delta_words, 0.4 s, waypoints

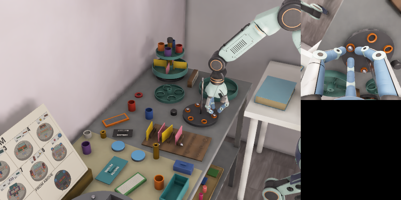R 262 964 1270, 0 100 0, -94 0 35, 23, tips 0 -21 146, 17 9 146, -16 9 146. Base. Camera 1025, -2 58 81, 100 3 0

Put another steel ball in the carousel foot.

R left 29 up 28 near 52 ccw 2 open 4t500499500i501500500m497502500
